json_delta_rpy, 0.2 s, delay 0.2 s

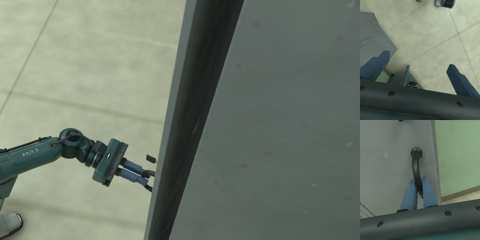R 368 -618 906, 57 -80 -20, -81 -58 1, 11. L 349 -46 1183, 0 0 -100, 0 100 0, 110. Camera 31 -1009 1877, 43 41 -80, 80 -59 13

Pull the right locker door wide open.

{"right": {"position": {"x": 0.8, "y": 43.2, "z": -0.4}, "rotation": {"roll": 0.0, "pitch": 0.3, "yaw": -5.0}, "grip": 0.06}}
